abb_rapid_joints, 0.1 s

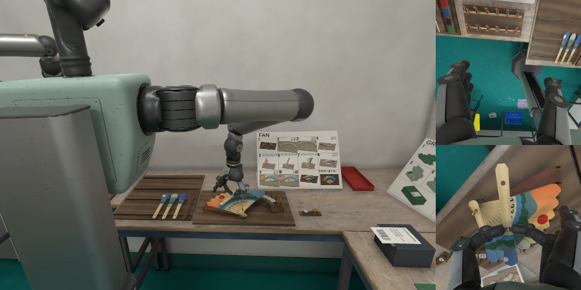R joints 83 69 -109 118 -65 -14 80, 400 -344 74, 3 3 -100, 57 82 4, 9, tips 0 -15 129, 23 88 139, 0 12 130, -23 92 137. L joints 161 54 -143 119 -84 36 -132, 418 358 416, -1 0 -100, 0 -100 0, 126, tips 0 76 145, 23 -74 147, 0 -74 147, -23 -74 147. Torso joints 820. Base. Camera -510 -392 632, 94 11 -33, 9 -99 -5
T_ROB_R: MoveAbsJ [83.1,69.3,-109.5,117.6,-65.0,-13.8,80.1], vmax, fine, tool0;
T_ROB_R: g_MoveTo 8.6;
T_ROB_R: Set_thumb [0.0,-14.8,129.0];
T_ROB_R: Set_index [23.0,88.3,139.2];
T_ROB_R: Set_middle [0.0,11.5,130.4];
T_ROB_R: Set_ring [-23.0,92.5,137.5];
T_ROB_L: MoveAbsJ [160.9,54.5,-143.0,118.8,-83.9,35.6,-132.1], vmax, fine, tool0;
T_ROB_L: g_MoveTo 126.1;
T_ROB_L: Set_thumb [0.0,75.7,144.9];
T_ROB_L: Set_index [23.0,-74.1,146.5];
T_ROB_L: Set_middle [0.0,-74.1,146.5];
T_ROB_L: Set_ring [-23.0,-74.1,146.5];
Set_torso [819.8];
Set_base [0.0,0.0,0.0];

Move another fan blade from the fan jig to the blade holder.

T_ROB_R: MoveAbsJ [84.0,59.9,-111.0,120.1,-66.0,-15.6,85.8], vmax, fine, tool0;
T_ROB_R: g_MoveTo 0.0;
T_ROB_R: Set_thumb [0.0,-12.6,128.1];
T_ROB_R: Set_index [23.0,88.4,139.1];
T_ROB_R: Set_middle [0.0,8.4,128.8];
T_ROB_R: Set_ring [-23.0,92.7,137.7];
T_ROB_L: MoveAbsJ [161.0,54.6,-143.1,118.9,-84.0,35.6,-132.1], vmax, fine, tool0;
Set_base [0.1,0.0,0.0];
